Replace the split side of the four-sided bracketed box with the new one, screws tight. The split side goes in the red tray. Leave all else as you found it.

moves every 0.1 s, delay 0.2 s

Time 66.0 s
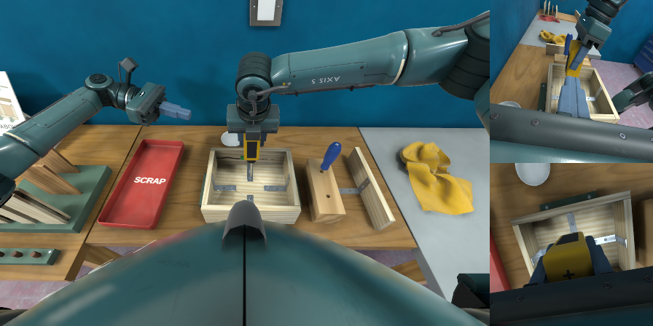C552 R510594341501597524600499499042e580525311 L471579349596521483482500402000e397564286 E500552

R499499500
hold
hold
R500502500
R500505500501501501500
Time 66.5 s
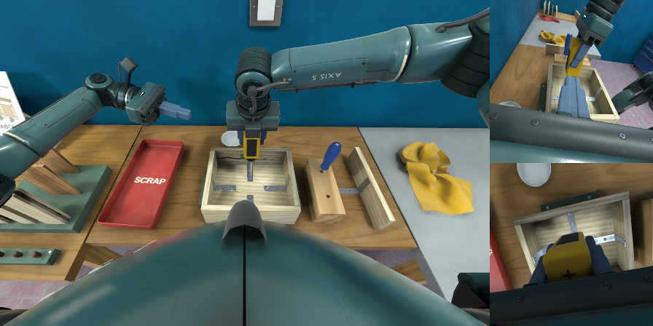C552 R510592341501597524600499499042e580524311 L471579349596521483482500402000e397564287 E500552

R500505500
R500504500
R500503500
R500503500
hold
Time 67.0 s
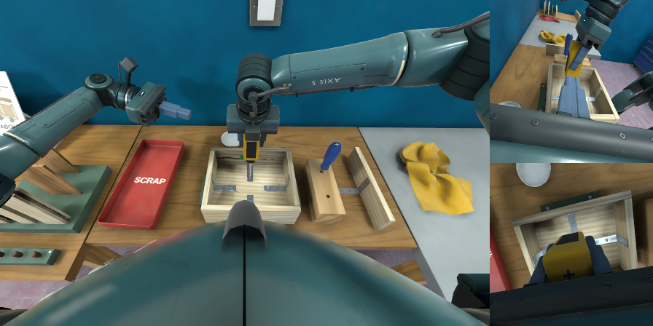C552 R510595341500597525600500498042e580526311 L471579349596521483482500402000e397564287 E500552

hold
R500504500
R500506500
hold
R500507500
hold
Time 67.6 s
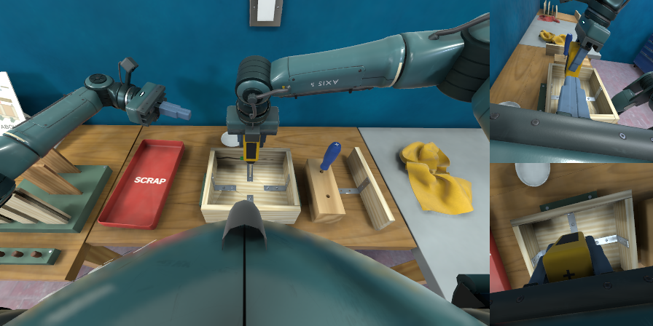C552 R510595342501597525600500498042e580526311 L471579349596521483482500402000e397564287 E500552

R500507500
R500507500
hold
hold
R500507500
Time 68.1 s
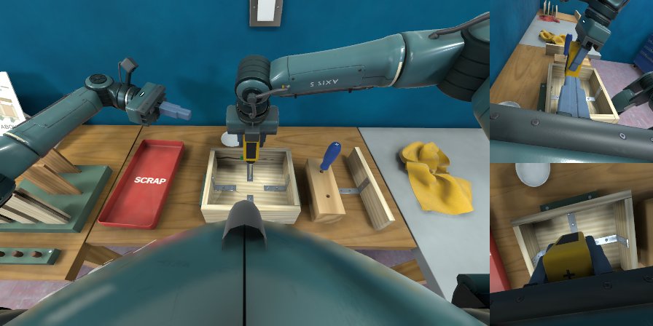C552 R510595342501597525600500498042e580526311 L471579349596521483482500402000e397564287 E500552

hold
hold
hold
R500508500
hold
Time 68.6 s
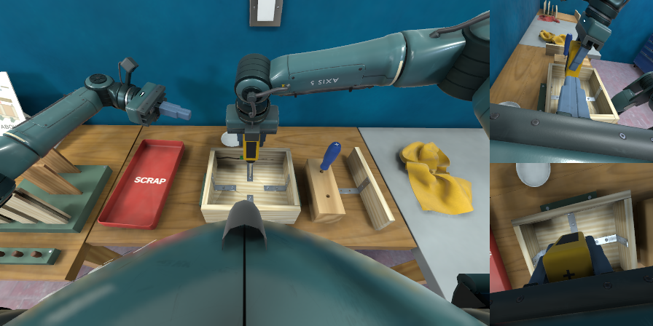C552 R510594342501597525600500498042e580525311 L471578349596521483482501402000e397564287 E500552

hold
hold
R500509500
hold
hold
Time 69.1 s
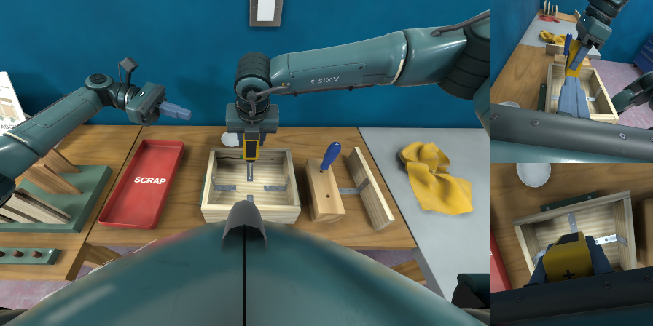C552 R510594342501597525600500498042e580525311 L471578349596521483482501402000e397564287 E500552

hold
R500510500
hold
hold
hold
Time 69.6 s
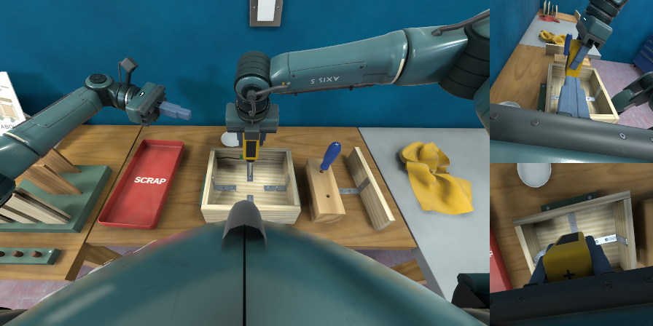C552 R510593342501597525600500498042e580525311 L471578349596521483482501402000e397564287 E500552

R500507500
R500504500
R500502500500501500500
R499499499500502500500
R500496499500503500500
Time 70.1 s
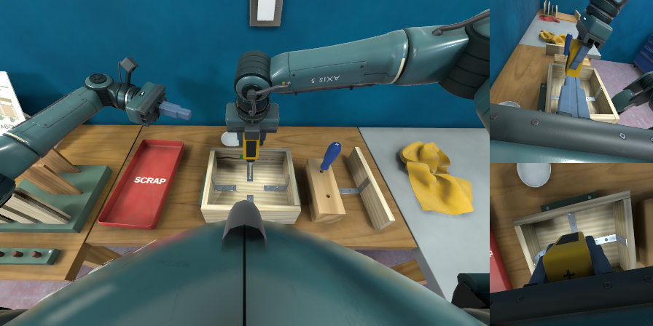C552 R510593341501597525600500497042e580525311 L471579349596521483482500402000e397564287 E500552

R500494500
R500492501500499501500
R501493502500496501500
R502495508
R501497515
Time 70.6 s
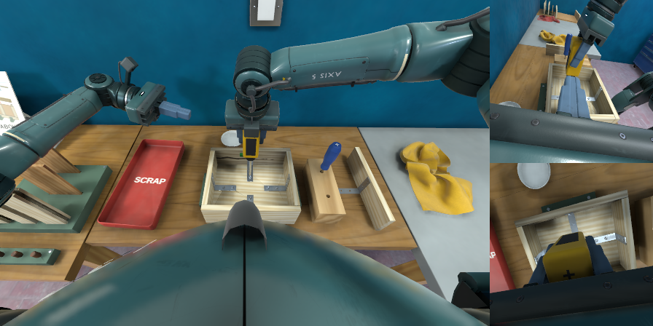C552 R510591342500597525600500497042e581524311 L471578349596521483482500402000e397564287 E500552

R500499516
R500500513
R500499507
R500499502
hold
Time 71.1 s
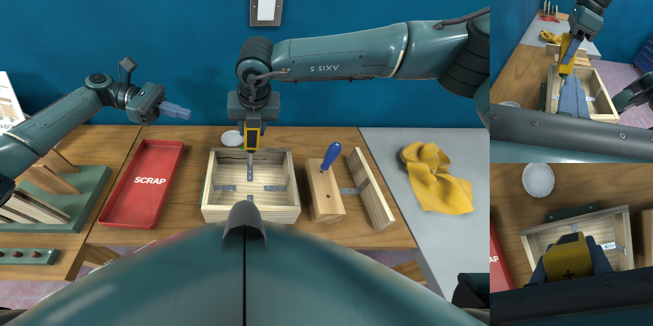C552 R510590348500597525600500498042e580524311 L471579349596521483482500402000e397564286 E500552

hold
R500504500e499499500
R500509500e500501500
R500510500
R500508500499500500500
R500506500
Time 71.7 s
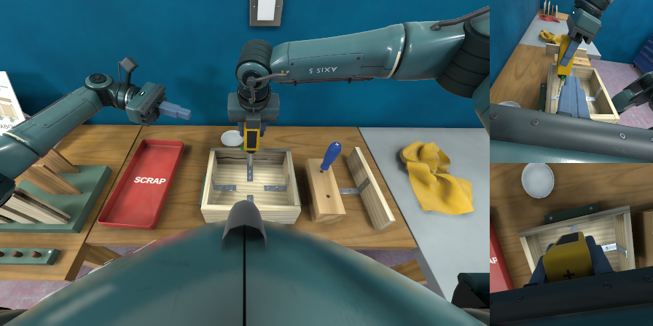C552 R510592348500597525600500498042e579524311 L471579349596521483482500402000e397564287 E500552

R500504499
R500502499
hold
hold
R500504500
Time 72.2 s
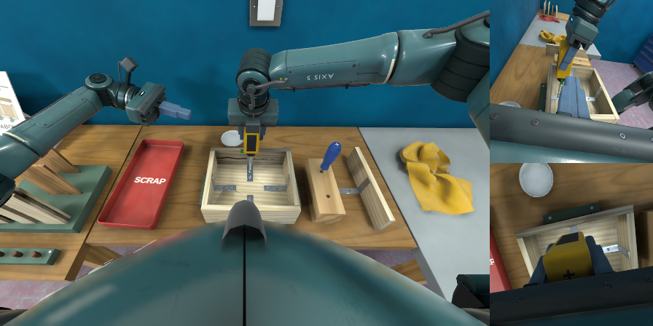C552 R510595349500597525600500498042e579526311 L471578349596521483482500402000e397564287 E500552

R500506499
R501507499
hold
hold
hold
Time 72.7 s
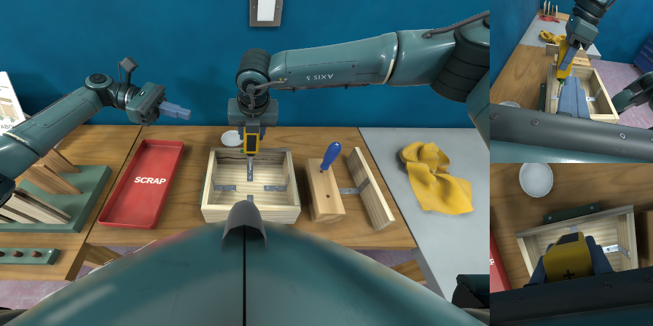C552 R510595349500597525600500498042e579526312 L471578349596521483482500402000e397564287 E500552

hold
hold
hold
hold
hold
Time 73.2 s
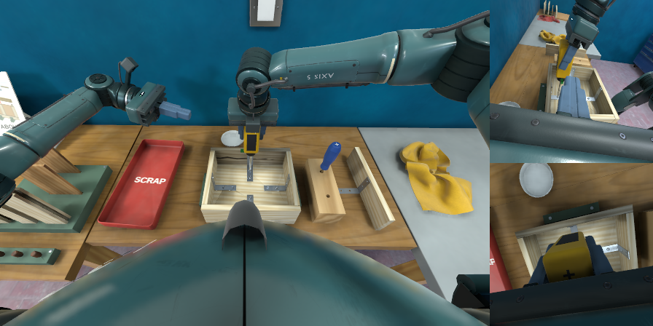C552 R510595349500597525600500498042e579526312 L471578349596521483482500402000e397564287 E500552

R500509500
R500509500
hold
R501509499
hold
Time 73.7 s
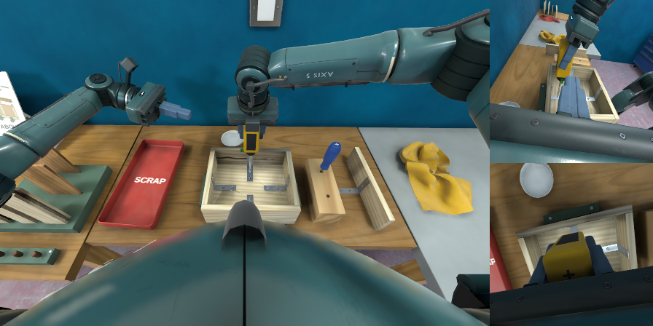C552 R510594349500597525600500498042e579526312 L471578349596521483482501402000e397564287 E500552

hold
R501510500
hold
hold
R501511500
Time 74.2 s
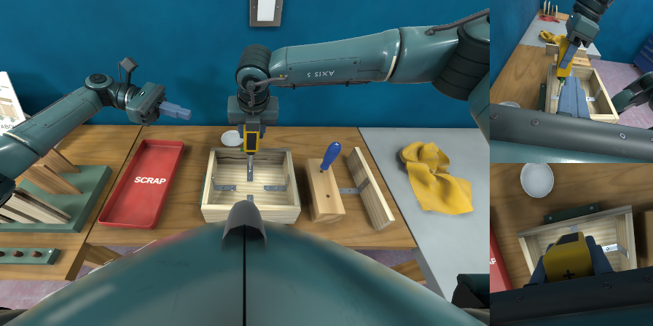C552 R510593349500597525600500498042e579525312 L471578349596521483482501402000e397564287 E500552

hold
R501511500
hold
hold
R501508499
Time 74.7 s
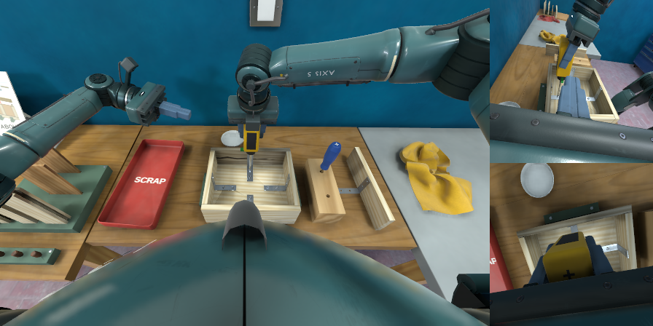C552 R510593349500597525600501498042e579525312 L471578349596521483482501402000e397564287 E500552

R500505499
R500503500500501500500
R500500500
R500498500500502500500
R500495500500503500500 L501500500
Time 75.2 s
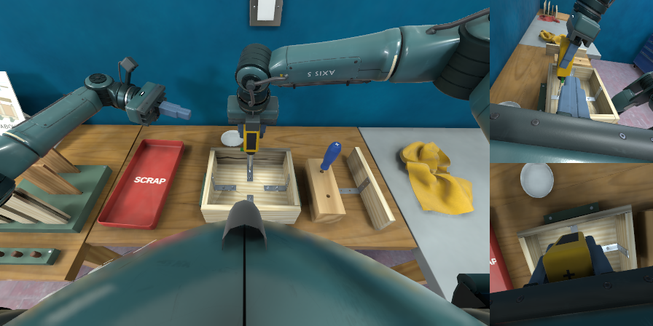C552 R510593348500597525600500497042e579525311 L471578349596521483482500402000e397564287 E500552

R500488500 L508501499
R500480500 L517503497
R501467500 L530505495499501499500e507504504
R501456499500501500500 L540506494e511505507
R505459496500504500500 L539506494
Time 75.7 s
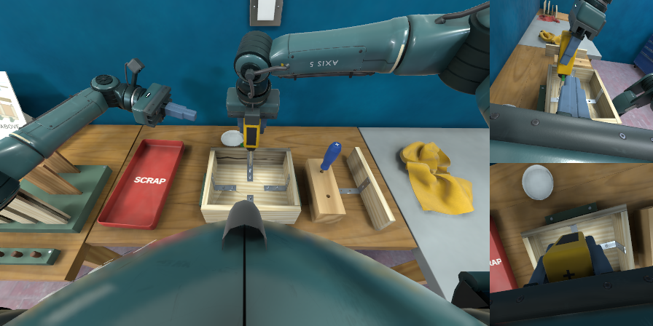C552 R510587348501597525600500495042e579523311 L476579349596521482482500402000e398565287 E500552

R509469492500507500500 L534507493
R512481489500509500500 L532507494
R512490488500509500500 L531507494
R508496492499506500500 L525506495
L518504496e506501504
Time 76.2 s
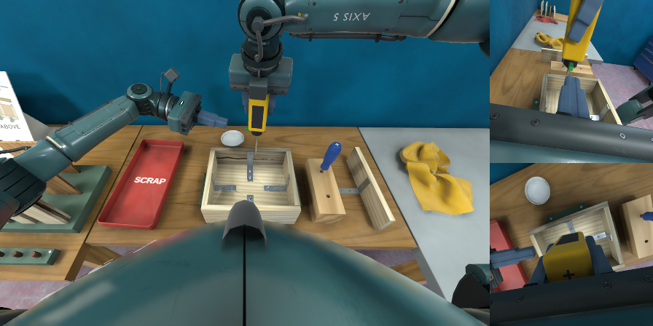C552 R514570344504597525599501484042e583514308 L496583345596520481481500402000e404569290 E500552

L510502498
hold
hold
hold
L504500499
L507500498
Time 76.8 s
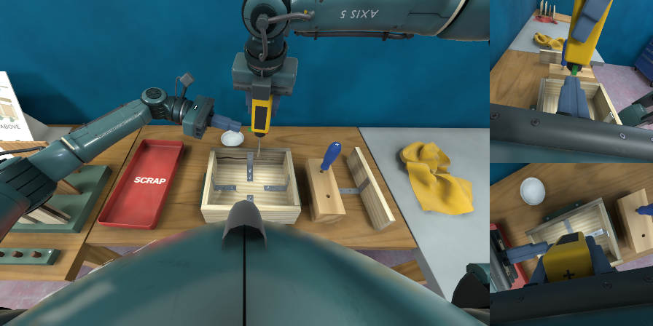C552 R516570343504597524598500480042e584513307 L503584344596520482481500402000e407570292 E500552

L509500497
L508500498
L508500498
L507500498
L507500498
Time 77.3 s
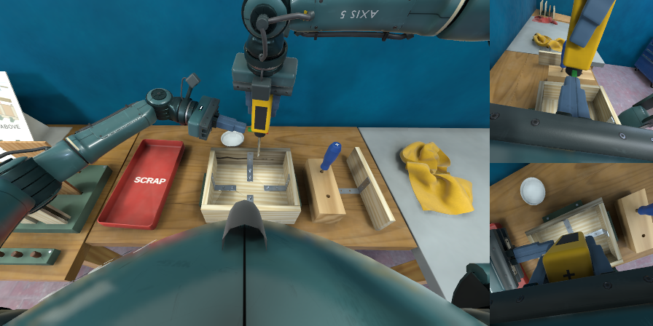C552 R516570343504597524598500480042e584513307 L506584343596520482481500402000e409571292 E500552

L507500499
L505500499
hold
hold
L495500501
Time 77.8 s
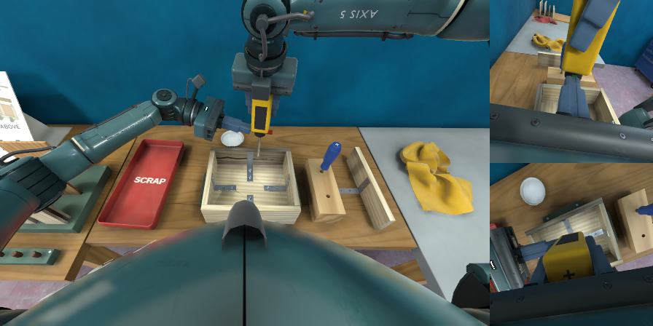C552 R516570343504597524598500480042e584513307 L509584342596520482481500402000e410571293 E500552

L490500502
L485499502
R501499499 L480498503
R508499496 L470496505e486492495
R517499492501499500500 L461493508
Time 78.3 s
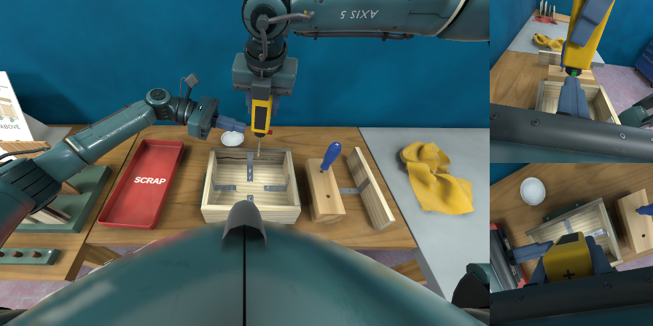C552 R516570343504597524598500480042e584513307 L504584343596520482481500402000e409571292 E500552

R530498485501497500500 L457493510
R541498478500496500500e542498480 L460496510500500502540
R547498476499496500500e547500474 L476503508501499507540
R548499475499496500500e546503470 L492510506502497512540
R549500474500496499500 L503520507503496518538
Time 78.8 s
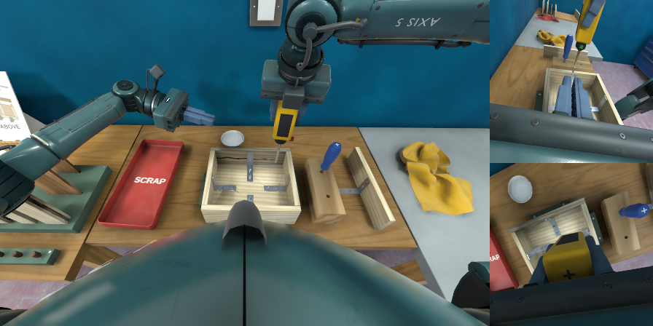C552 R530570335503597525599501485042e598513301 L484582348596523482482499402008e401567289 E500552

R549499475500496499500 L508527508503495522500
R549499475500495499500 L511530509503494524500
R546501476500496500500 L512531509503494524500e508483514
R534510483499497500500 L511531509502494524500
R520519490499498499500 L510529509502495523500
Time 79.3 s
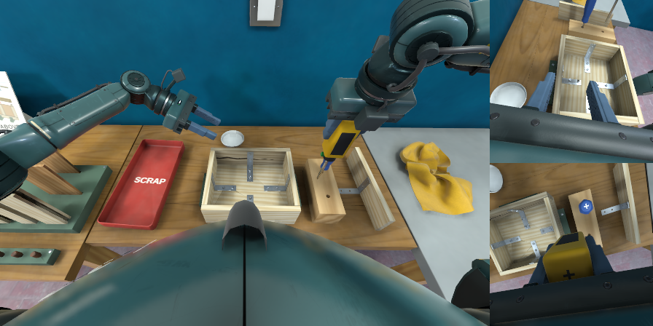C552 R557570322501597525600501493042e623517281 L487595352582557492491499400050e401561292 E500552

R508522496 L507523508501496519500
R502518499 L504515505501496513500
R500510499 L502508502501498507500
hold
hold
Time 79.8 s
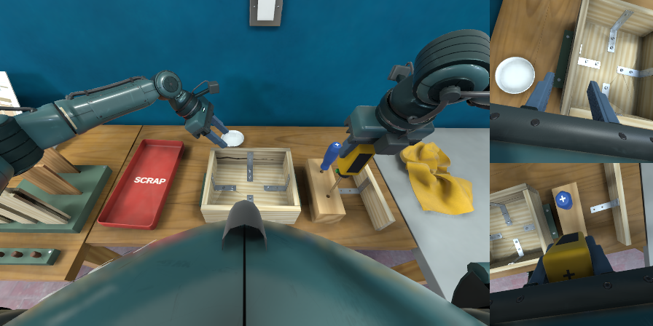C552 R564580318501597525600500496042e631524271 L491607356558581499499500400050e409554300 E500552

hold
R500502499 L502507499500500500485
R500506497500500501500 L504514498
R500509497 L505519498
R500509499 L505521498
R499510500 L504521498
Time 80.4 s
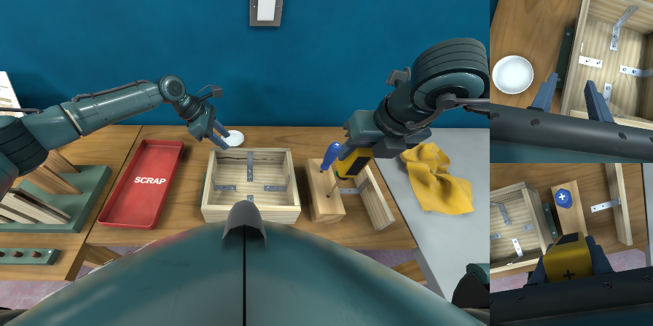C552 R564582317500597525600501496042e631526271 L492611355558582499499500400035e411557300 E500552

R499512500e499500502 L502519499
R500517499 L502517499
R500522499 L501516499
R500523499 L500515500499500501500
R499519499 L499513500
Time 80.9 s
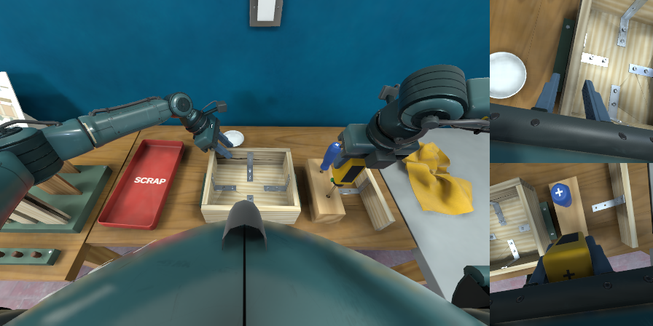C552 R564589317500597525600501496042e631527272 L494621355558582499499500400035e413561300 E500552

R499514499 L499508500
R499509499
R500504499
hold
hold
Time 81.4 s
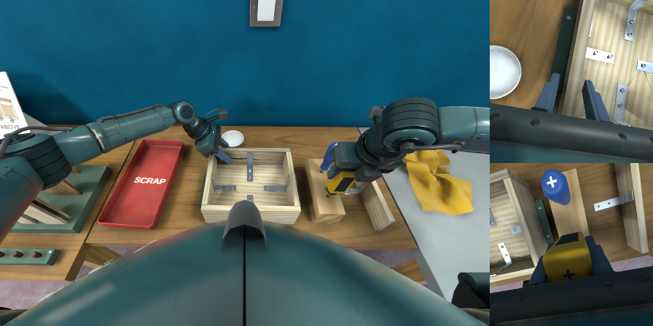C552 R564599317501597525600501495042e631531273 L494627355557582498499499400035e415564300 E500552

hold
R499500499500500500526 L500500500501500500465
hold
L500500499
hold
hold
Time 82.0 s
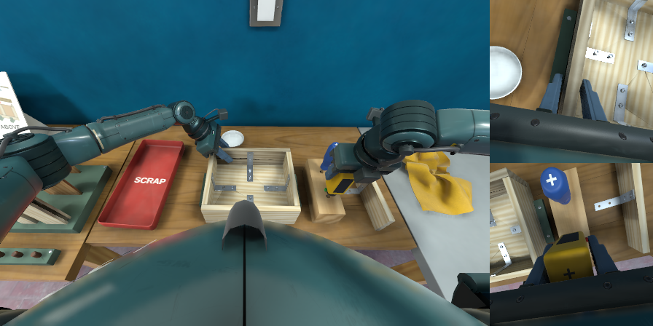C552 R564599317501597526600501495053e631531273 L494627355557582499499500400024e415563300 E500552

hold
L501500499500500500500
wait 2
R500491500 L500496500e498495501
R500480500 L500492500e497493502
R500465500 L501488500
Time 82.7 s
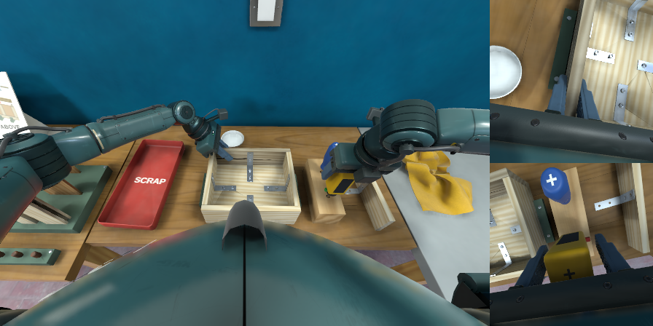C552 R564599317500597525600501495068e631531273 L494627355557582499499500400015e415563300 E500552

R501456501499500500511e502483494 L501487499
R503462501499502500500e501484495 L500483500
R505475501499506500500 L500478501
R507487501499514500500 L500472502
R510495501498523500500 L500467502500500499500
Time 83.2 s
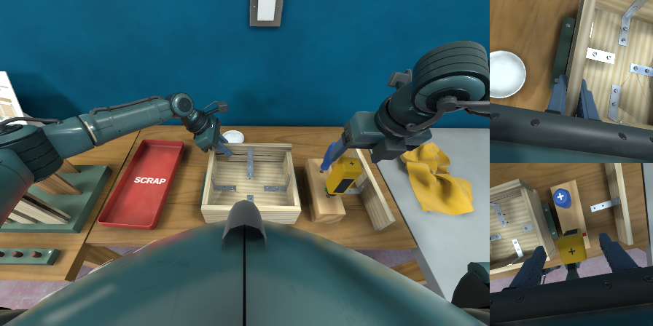C552 R565579317501597524600501492079e631524270 L494618355556583499499500400015e413558301 E500552

R514498502498533500500 L500461501
R517499502497540501500 L497459501
R519500502497542502500e499497501 L485465502e487482497
R520501502497543502500e500497499 L473476503
R519500502498544502500 L463488505
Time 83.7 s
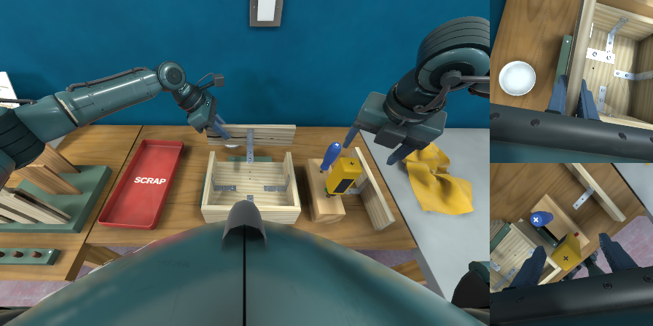C552 R572578318511598516581501441079e630523272 L492600356557582499499500400015e410552301 E500552

R518500501499543502500 L459499506
R518501502499543503500 L456503507
R518501502499543503500 L457503506500500499500
R518500502500543503500 L458502506
R517500503501543503500e505501490 L458503506e488497490
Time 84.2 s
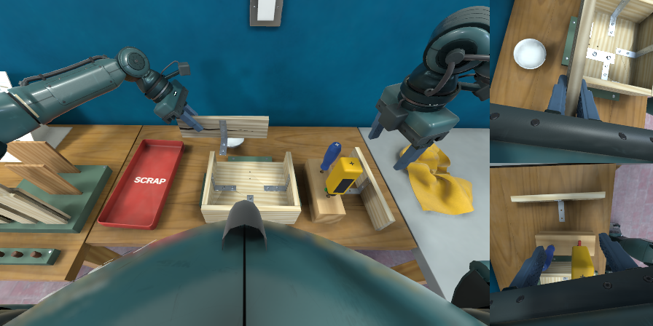C552 R582578319513599501511500401079e631524270 L471597359557582499499500400015e401549296 E500552

R517500503502543503500e505500489 L457502507
R517500503502543503500 L457502506
R517501503502543502500 L457503506
R516502504503543502500 L457503506
R514503504504543501500 L457502506
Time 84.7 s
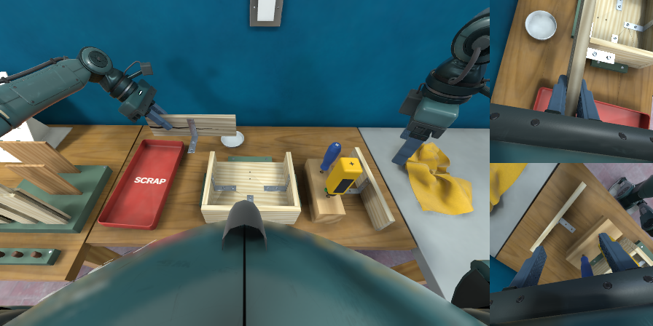C552 R592578321504600495429499430079e634526264 L445599362557582499498500400015e394548290 E500552

R513504503504541501500 L460502506
R510504503503534501500 L468501505
R508505502502526500500 L479501503
R508512502501516500500 L490500502
R509521502501508500500
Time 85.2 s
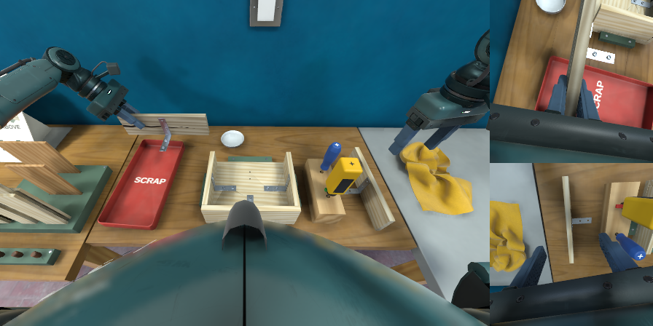C552 R598580323500600498401500487079e636528260 L427600365557582499499500400015e395549290 E500552

R507536501501503500500e501505497 L500499500
R504548500e500506501
R501552499e499506504
R500550499e498508508
R500538500
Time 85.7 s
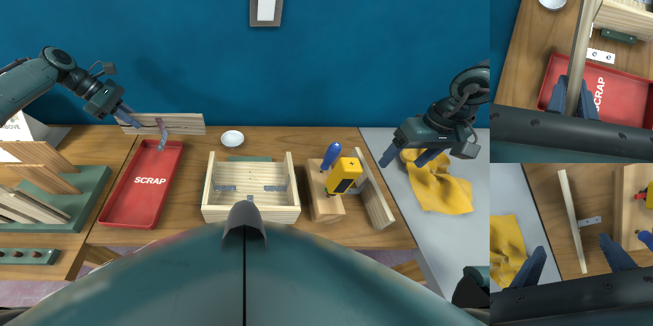C552 R602598324500600499400500499079e637531259 L425600365557582499499500400015e395549291 E500552

R499525499
R500511500 L500500500500500499500
R500503500
hold
hold
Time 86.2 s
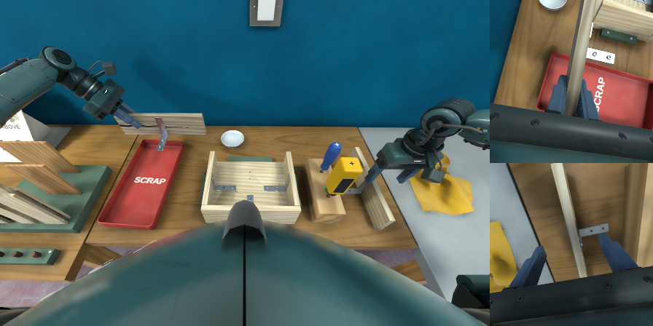C552 R602613324500600500400500499079e636534262 L425600365557582499499500400015e395549291 E500552

R499505499500500500460
R497512499500500500460
R497519499500500500460 L500499500
R497523499500500500467
R498525499
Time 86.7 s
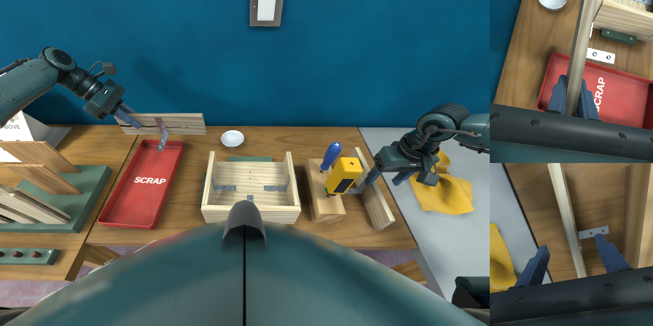C552 R601618323500600500400500499059e635535263 L425600365557582499499500400015e395549291 E500552

R500524500
R500519500
R500514500
R500508500
hold
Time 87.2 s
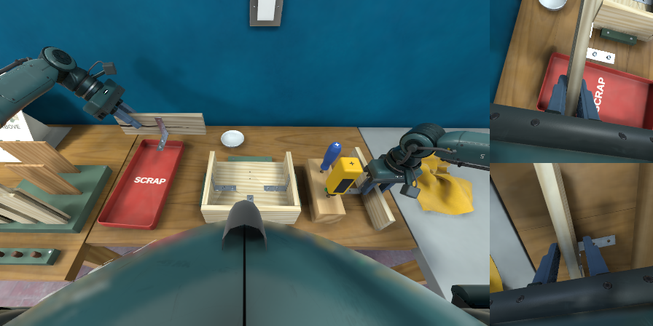C552 R600629323500600499400500500035e634538267 L425600365557582499499500400015e395549291 E500552

hold
R500500499500500500465
hold
hold
hold
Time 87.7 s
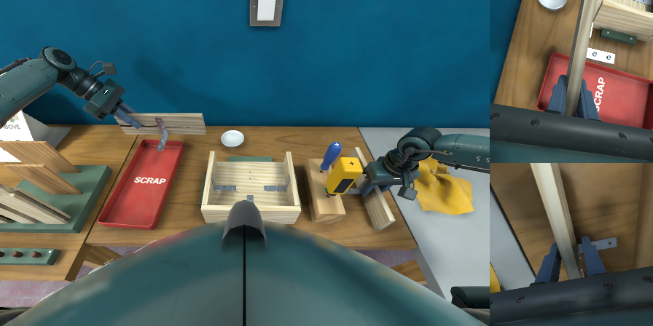C552 R600630323500600500400500500022e633539267 L425600365557582499499500400015e395549291 E500552

hold
R500500500
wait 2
R500491500
R500480500
R500463501
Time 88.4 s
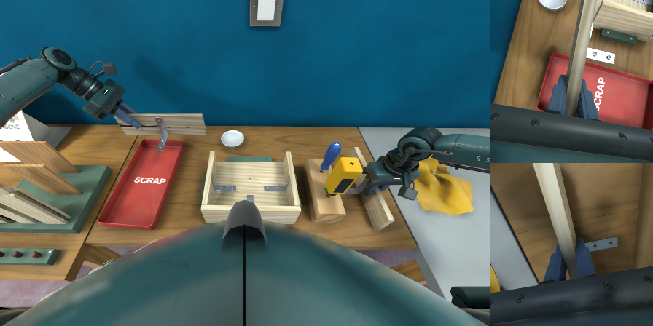C552 R600630323500600499400500500015e634538267 L425600365557582499499500400015e395549291 E500552

R500448501e506485486 Le500500500
R500439501
R499437500
R499437500
R498436501
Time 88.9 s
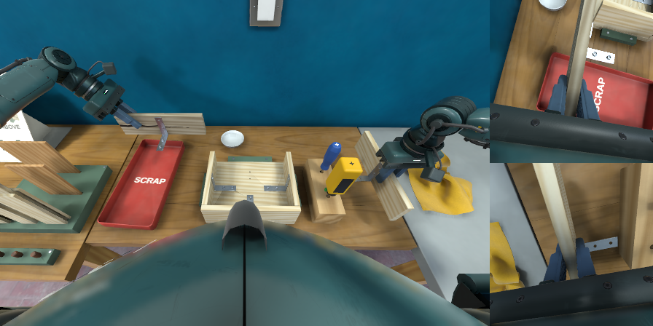C552 R600608323500600500400500499015e636533261 L425600365558582499499500400015e395549291 E500552

R493441503
R487447506500499499500
R486465506500494499500e494485513
R486483506500488500500
R480491509500481501500
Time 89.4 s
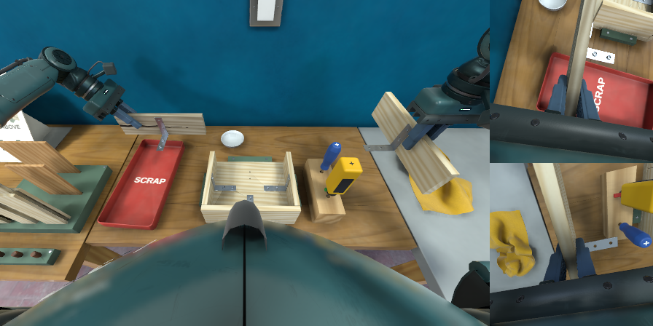C552 R597576324500600500400500498015e636527261 L425600365557582499499500400015e395549291 E500552

R470493512500474500500
R463496515500471500500
R459498516500471500500
R459499516500471501500e479489530
R458500516501471501500
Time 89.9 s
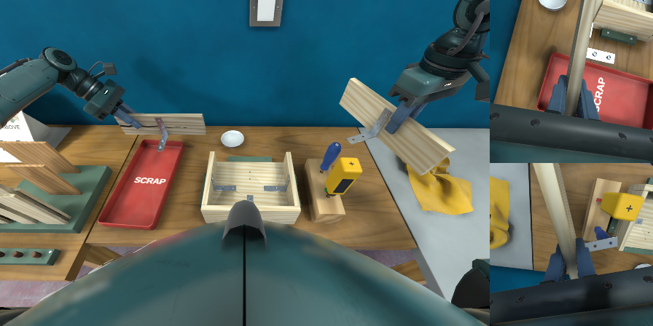C552 R581570330501600499411500455015e628521276 L425600365557582499499500400015e395549291 E500552

R459500517501471500500
R459500516500471500500
R460501516500471501500
R460502516500471501500
R461505515500471500500
